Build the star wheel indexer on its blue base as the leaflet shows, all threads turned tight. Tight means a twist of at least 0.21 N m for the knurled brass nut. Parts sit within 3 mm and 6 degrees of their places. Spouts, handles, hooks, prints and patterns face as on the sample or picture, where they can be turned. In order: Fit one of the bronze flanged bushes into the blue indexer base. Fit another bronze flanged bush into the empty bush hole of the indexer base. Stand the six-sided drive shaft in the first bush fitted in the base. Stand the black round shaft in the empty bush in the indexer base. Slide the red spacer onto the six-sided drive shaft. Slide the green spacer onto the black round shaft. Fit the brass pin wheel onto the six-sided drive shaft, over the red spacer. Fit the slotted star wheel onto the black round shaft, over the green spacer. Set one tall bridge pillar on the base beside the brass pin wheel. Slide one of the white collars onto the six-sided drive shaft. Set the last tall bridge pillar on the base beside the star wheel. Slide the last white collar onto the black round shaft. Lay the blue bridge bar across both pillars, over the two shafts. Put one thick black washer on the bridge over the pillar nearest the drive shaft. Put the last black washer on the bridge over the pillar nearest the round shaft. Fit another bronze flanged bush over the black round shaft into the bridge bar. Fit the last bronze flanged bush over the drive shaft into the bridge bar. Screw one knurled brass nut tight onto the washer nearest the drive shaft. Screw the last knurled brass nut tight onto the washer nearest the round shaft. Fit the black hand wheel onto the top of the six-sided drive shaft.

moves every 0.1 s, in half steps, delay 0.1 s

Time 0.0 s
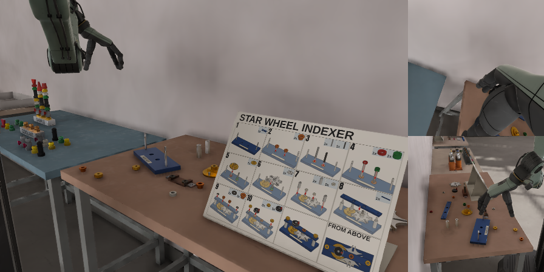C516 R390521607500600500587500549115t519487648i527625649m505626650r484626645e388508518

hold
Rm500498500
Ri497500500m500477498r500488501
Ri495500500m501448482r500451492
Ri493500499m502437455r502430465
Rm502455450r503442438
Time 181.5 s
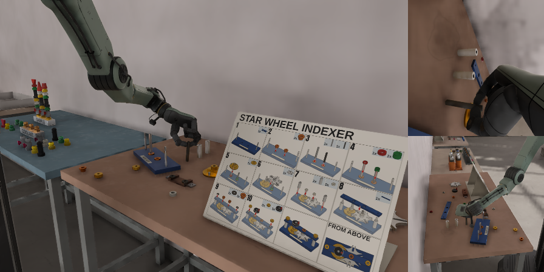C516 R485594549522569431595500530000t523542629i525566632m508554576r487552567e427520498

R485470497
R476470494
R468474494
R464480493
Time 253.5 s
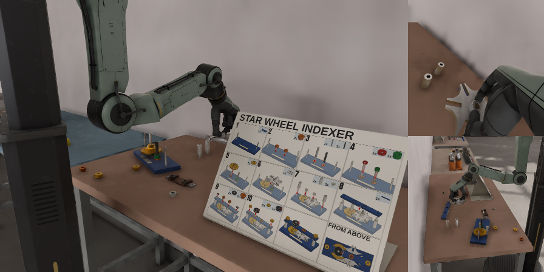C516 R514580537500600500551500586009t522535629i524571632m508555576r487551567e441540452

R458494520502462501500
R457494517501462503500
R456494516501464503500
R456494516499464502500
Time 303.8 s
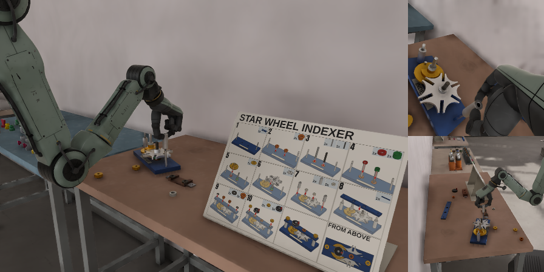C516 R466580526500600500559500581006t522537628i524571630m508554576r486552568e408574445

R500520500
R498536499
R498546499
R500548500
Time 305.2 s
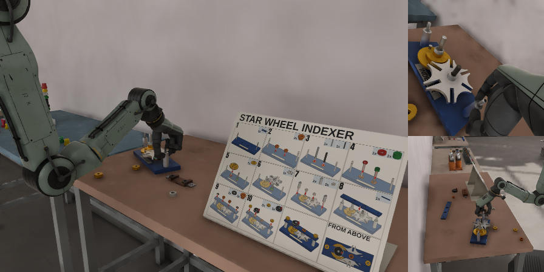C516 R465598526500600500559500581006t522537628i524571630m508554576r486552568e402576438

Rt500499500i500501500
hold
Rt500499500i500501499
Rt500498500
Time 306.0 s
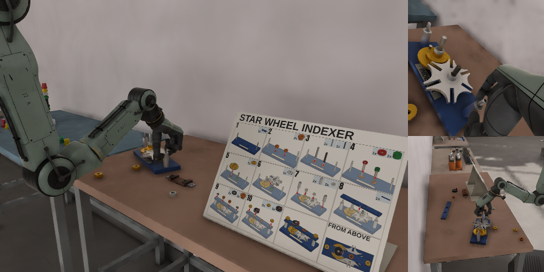C516 R465597526500600500559500581015t522531629i523577630m508553578r487551569e402576438

Rt500502500m500500507r500499506
Rr500500504
Rt500501500
Rm500500501
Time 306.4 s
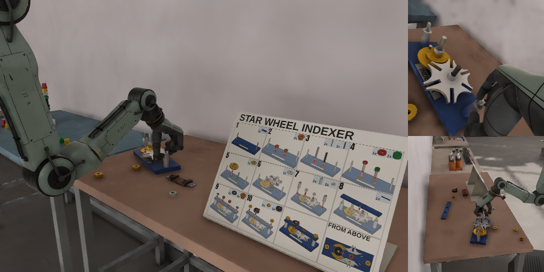C516 R465597526500600500559500581015t522532629i523580630m508552588r487548578e402576438

hold
R500494500t500498500i499503500
R500484500i500503500
R500470500
R500456500
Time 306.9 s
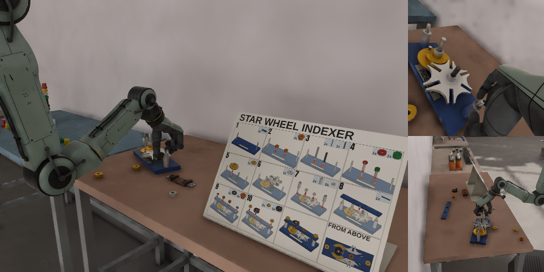C516 R465596526500600500559500581017t522531629i523582630m508552589r487548579e403576439

R501452498
R503462492500498500500
R506476480500494500500
R510490459498490499500
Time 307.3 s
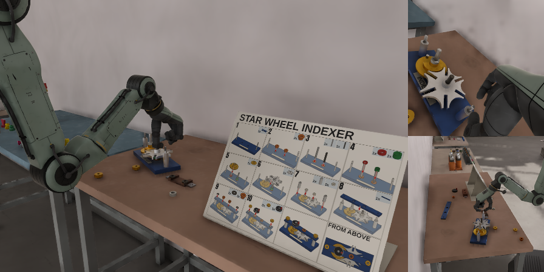C516 R466587525500600500558500581018t522530629i523583630m508552589r487548579e405575441

R515502438500486500500
R520514422499482502500
R522524412499480502500
R523530410500478500500
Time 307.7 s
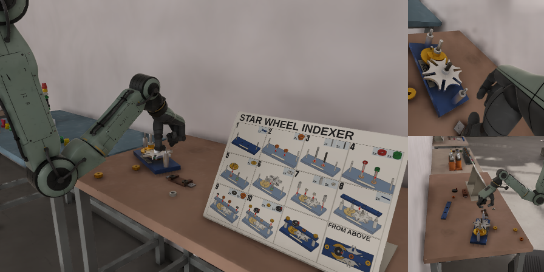C516 R469587513500600500549500587018t522530629i523583630m508552589r487548579e404576436

R523532410500478500500
R522536409498478499500
R520538415497480501500
R519538424497482501500
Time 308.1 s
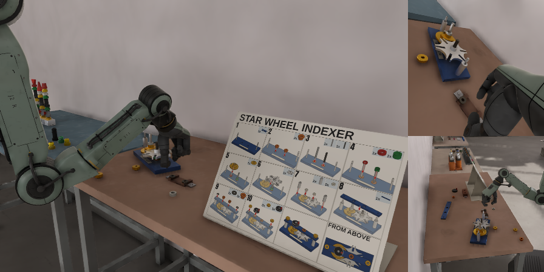C516 R474594492500600501534499594018t522530629i523583630m508552589r487548579e400577429

R517536437498484499500
R512534453498486499500
R508528469497490501500
R503522485497494501500
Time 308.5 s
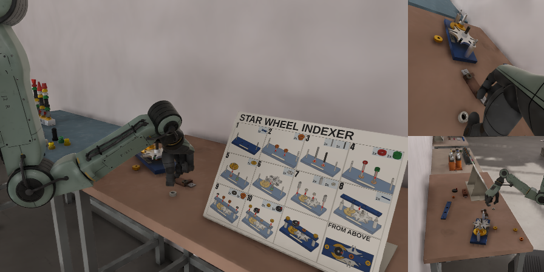C516 R477602478500600501522499598018t522530629i523583630m508552589r487548579e398577427

R502514494
hold
hold
hold
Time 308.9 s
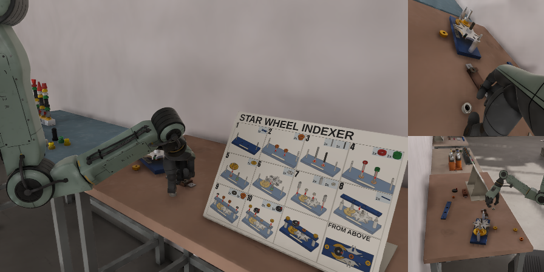C516 R478605476500600500519500598018t522530629i523583630m508552589r487548579e398577427

R494504501
R489510502
R489518502
R494522501
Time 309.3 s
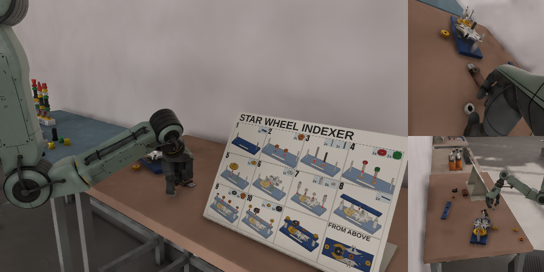C516 R476607476500600500519500598018t522530629i523583630m508552589r487548579e397577427

R497520501
R500514500
R500506500
hold
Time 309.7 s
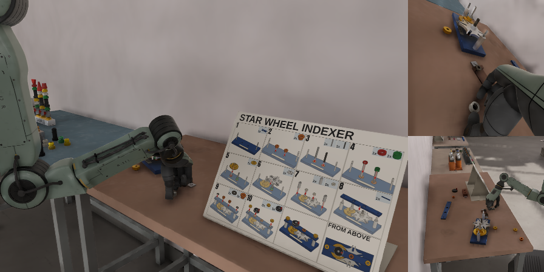C516 R476610477500600500519500598018t522530629i523583630m508552589r487548579e395577426

hold
Rt500504500i500497500
Rt500505500i500495500
hold
Ri500496500
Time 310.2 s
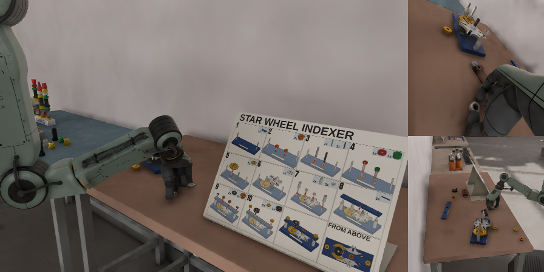C516 R476610477500600500519500598014t522533629i523580630m508552589r487548579e395577426

Rt500501500i500496501
Rt500501500i500496501
Rt500502500i500495500
Rt500503500i501494500
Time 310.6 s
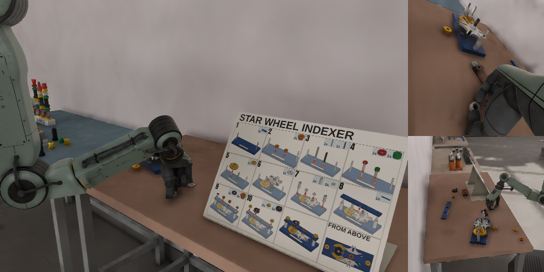C516 R476610477500600500519500598009t522536629i523575631m508552589r487548579e395577426

Rt500503500i501494500
Rt500501499i500498499
Rt501503498i501497497m500500497r500500498
Rm500500496r500500496
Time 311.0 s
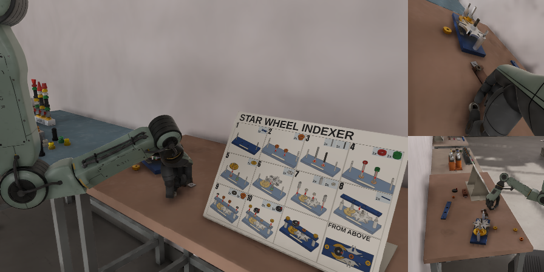C516 R476610477500600500519500598006t522537629i524572632m508552589r487548579e395577426

Rt501505498i501496498m500500496
Rm500500496r500500497
Rt500506498i500495498m500500496r500500497
Ri500494498m500500496r500500497
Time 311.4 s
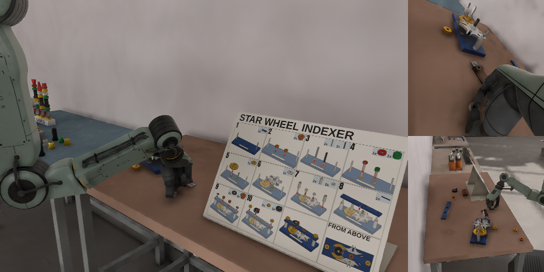C516 R476610476500600500519500598006t523537628i524572630m508552583r487548575e395577426

Rt500507498i501493498m500500496r500501497
hold
Ri501493497m500501497r500501497
hold
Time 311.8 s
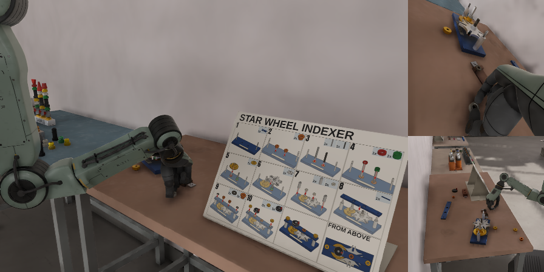C516 R476610477500600500519500598005t522537629i524571631m508552579r487549571e395577426

hold
R497492501m500501498r500501498
R495480504
R483470515500502500500
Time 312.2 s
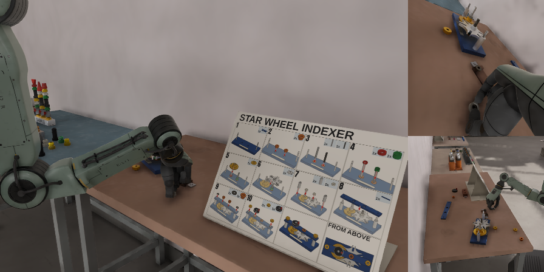C516 R475609477500600500519500598006t522537629i524571631m508554577r486550569e395577426

R471462529500506500500
R459458547500508500500
R453456565502508501500
R454458577502508501500
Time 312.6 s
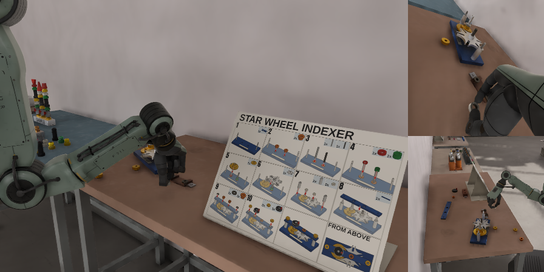C516 R470602483500600499523501597006t522537629i524571631m508554576r486551568e393577426

R459460583500508500500
R464462587502510501500
R469466590502510501500
R474470593502508501500
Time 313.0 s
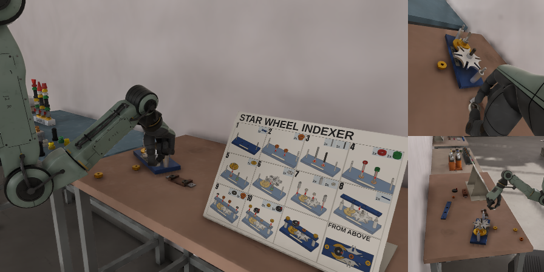C516 R459592503500600499531501595006t522537629i524571631m508554576r486551568e397577429

R479472597503508499500t501508496r500501500
R486474598503510499500
R488476598502510501500
R494482592502508501500
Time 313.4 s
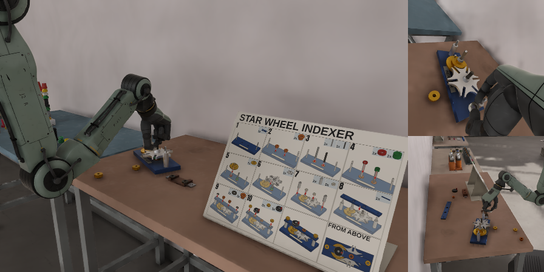C516 R456586522500600499536500593006t522537629i524571631m508554576r486551568e402576438

R497488584503508499500
R500496569501506498500
R504500553500504500500
R504506531502504501500
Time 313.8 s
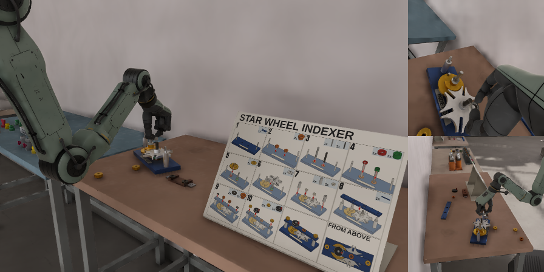C516 R454584541500600499542501591006t522537629i524571631m508554576r486552568e408573451

R502508516
R501506506
hold
hold
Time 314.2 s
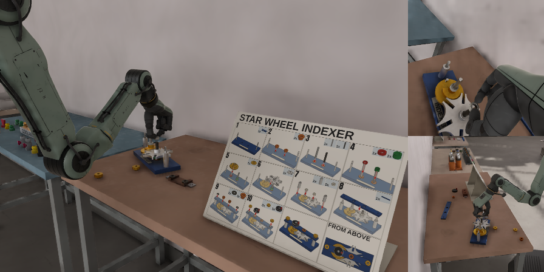C516 R455585546500600500543500590006t522537629i524571631m508554576r486552568e409572453

R502508497
R503516495
R502518494
R499514497
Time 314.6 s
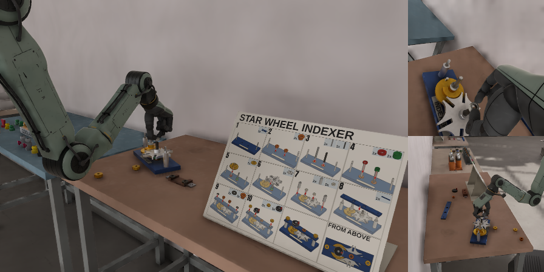C516 R455586545500600500543500590006t522537629i524571631m508554576r486552568e408572452

R500508500
hold
hold
hold
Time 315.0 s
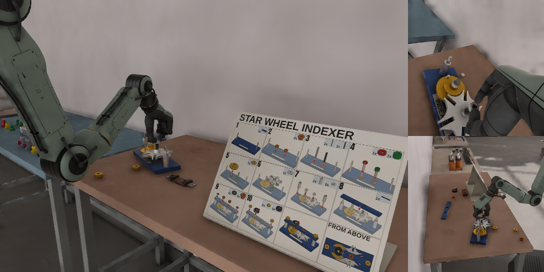C516 R455589545500600500543500590006t522537629i524571631m508554576r486552568e408573451

R500508500
R499518502
R499524502
R499524502
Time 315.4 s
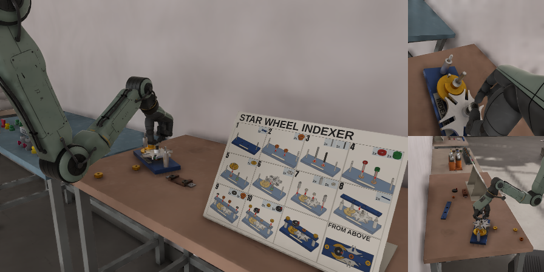C516 R455592545500600500543500590006t522537629i524571631m508554576r486552568e407573450

R500518500
R500510500
R500504500
hold
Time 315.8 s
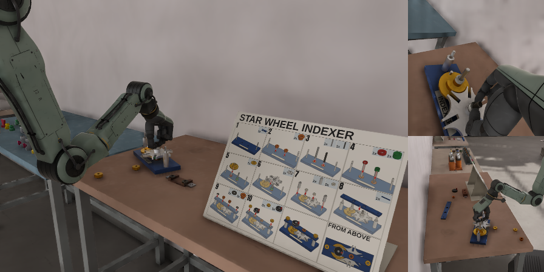C516 R455594545500600500543500590006t522537629i524571631m508554576r486552568e406573449

hold
R500500500t500505498i501495498
Rt500502499i500498499
Rt500499500i500501500
hold
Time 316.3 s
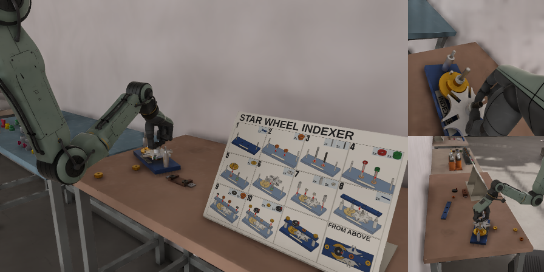C516 R455595545500600500543500590006t522537629i524571631m508554576r486552568e406574449

Rt500498500i500502500
Rt500497500i499505500m500499505r500498504
Rt500494501i499508500m500499507r500497507
Rt500495500i499507499m500500507r500497508
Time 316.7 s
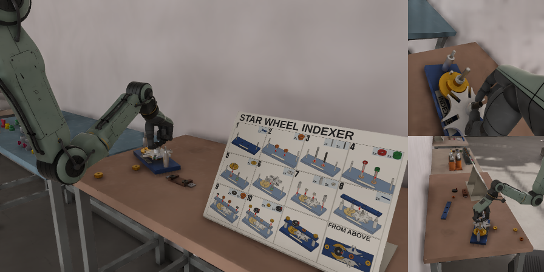C516 R455595545500600500543500590010t522535629i523575631m508553578r487550570e406574449

Rt500498499m499500507r500499507
Rt500500499m499499506
Rt500501500m500499505r500500503
hold
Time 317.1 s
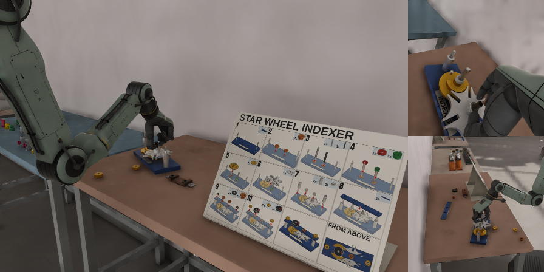C516 R455595545500600500543500590016t522532628i523581630m508552587r487548578e406574449

hold
R500488500t500496500i499504500
R500474500t500492500i499507500
R502464501t500492500i499507500
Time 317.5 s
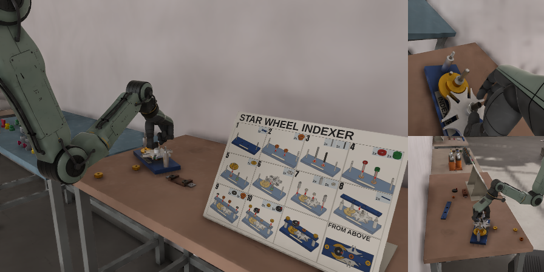C516 R455593545500600500543500590019t522530629i523583630m508552589r487548579e406573449

R506464499500502500500
R526474498500506500500i500502500
R548486496500508500500
R571498494500510500500
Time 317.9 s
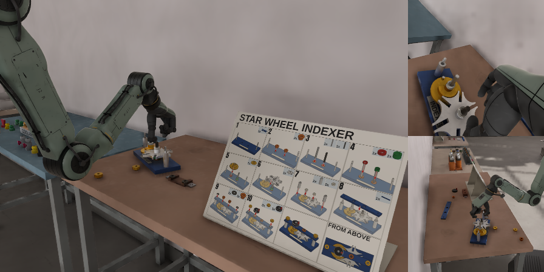C516 R461586545500600500547500588028t522523629i522589630m508552589r487548579e410572453

R589504492500514500500
R599508491500516500500
R604512492498516499500
R605516490498518499500
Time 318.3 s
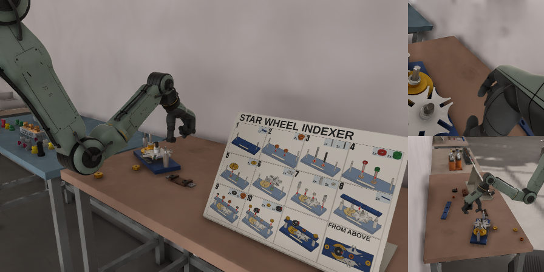C516 R479587543499600500555500583028t522523629i522589630m508552589r487548579e416570456

R605516490501518498500
R606518491501518498500
R606520491499518497500
R605520490499516497500
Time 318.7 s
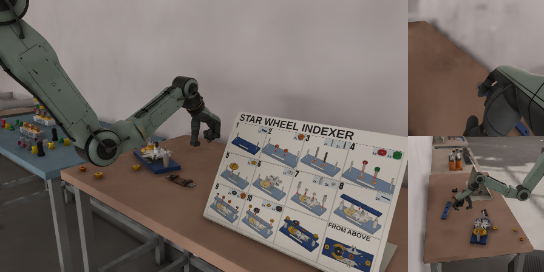C516 R505592541499600499567501574028t522523629i522589630m508552589r487548579e430563460

R605522490502516497500
R604524492502518497500
R602526491499518497500
R598526493499516497500
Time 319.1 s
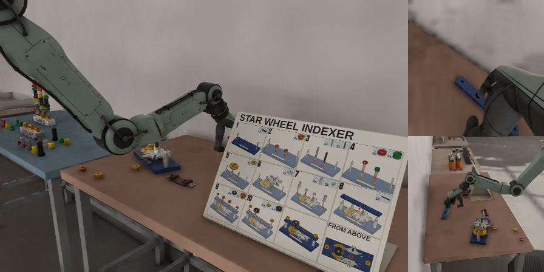C516 R528597539499600499576501565028t522523629i522589630m508552589r487548579e442556464

R588526493501516498500
R571526494502514497500
R554526495501510496500
R533522498499506497500
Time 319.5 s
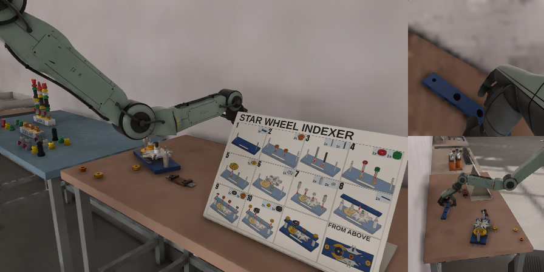C516 R544603537499600500582501557028t522523629i522589630m508552589r487548579e452547467

R516516501501504498500
hold
hold
hold
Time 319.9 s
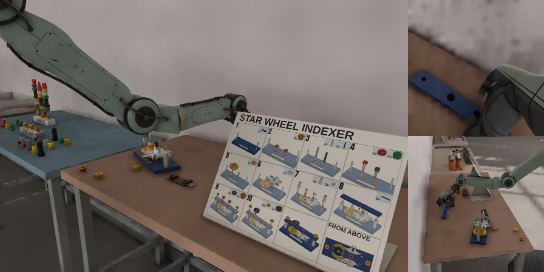C516 R547605537499600500583500556028t522523629i522589630m508552589r487548579e454545468

hold
R495506504
R492512509
R493522507
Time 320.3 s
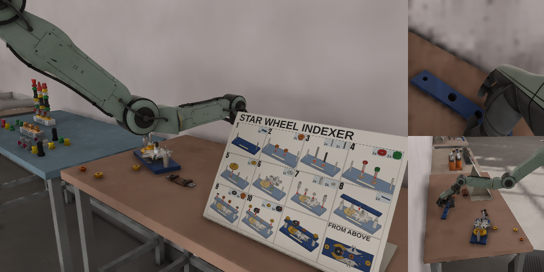C516 R546606538500600500583500556028t522523629i522589630m508552589r487548579e453546468

R495528504
R497524501
R500514500
R500506500
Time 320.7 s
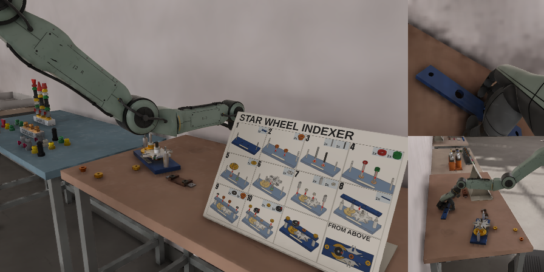C516 R545611539500600500583500556028t522523629i522589630m508552589r487548579e453546468

hold
hold
R500504500t500502500i500497500
Rt500504500i500495500
Rt500505500
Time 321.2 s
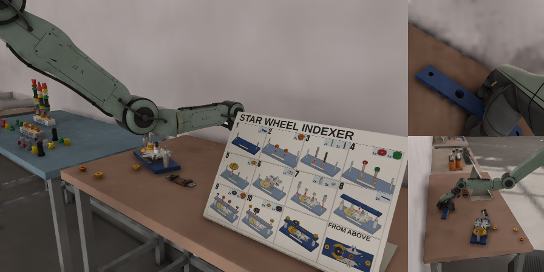C516 R545611539500600501583500556027t522524629i522588630m508552589r487548579e453545468

R498504499t500505500i500496501
Ri500496501
Rt500498500i500496501
Ri501495501
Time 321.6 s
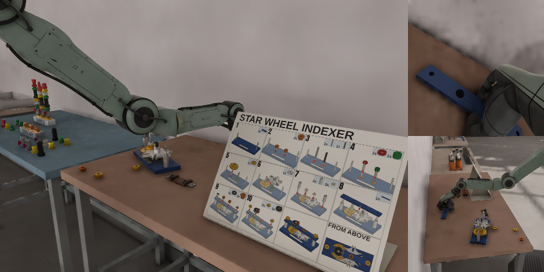C516 R545611539500600501583500556020t522529629i523583630m508552589r487548579e453545468

Rt500502499i500498499
Rt501509497i501494497m500500497r500501497
Rt501514496i502489495m500500496r500500496
Rt501513496i502488495m500500496
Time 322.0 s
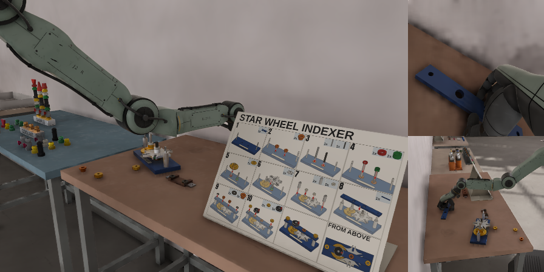C516 R545612539500600500583500556017t522530628i523580629m508552587r487549578e453546468

Rt501514496i502486495m500500496r500500497
Rm500500496r500500497
Rm500500496r500500497
R500502500m500500496r500501497
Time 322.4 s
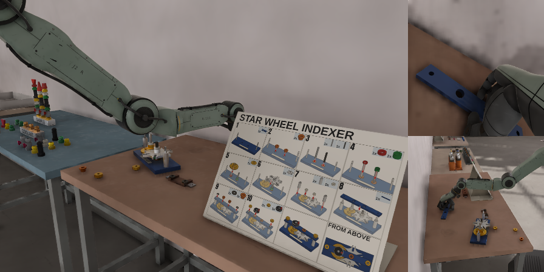C516 R545611539500600500583500556017t522530629i523580630m508552582r487548573e453545468

R498494499m500500496r500501497
R493484500
R478472505m500501497r500501497
R458462506
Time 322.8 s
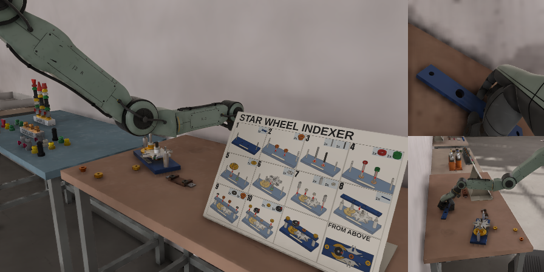C516 R544611538500600500583500556016t522531629i523580630m508553578r487549570e452547468

R435460508498502499500
R420458512r500502499
R412462514499502502500
R407464513501504503500
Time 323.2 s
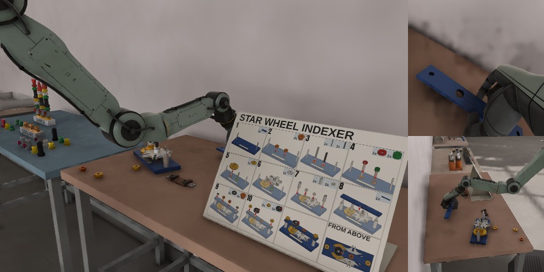C516 R531602540501600500583499555017t522531629i523580630m508554576r486551568e442555466

R406464512
R406464512499502502500
R406466512499502502500
R405468514499502502500
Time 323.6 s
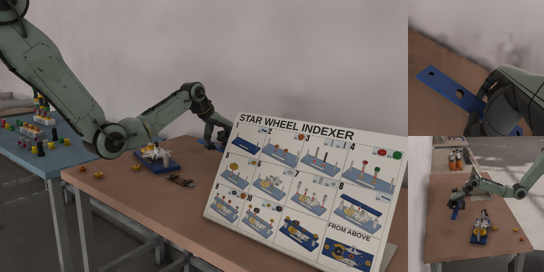C516 R511595543500600500585499553017t522531629i523580630m508553576r486552568e430562464

R405470514499502502500
R405470514499502502500
R405470514499502502500
R403472513499504502500
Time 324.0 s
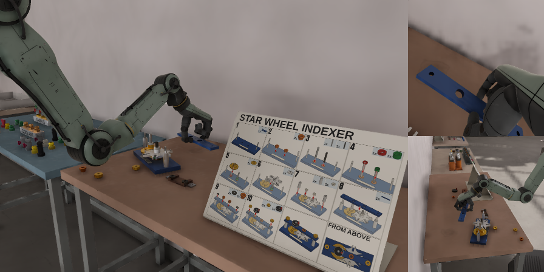C516 R490588545500600500586499551017t522531629i523580630m508554576r486552568e419566463

R403472513
R405476514499502502500
R409478514
R417482513499502502500
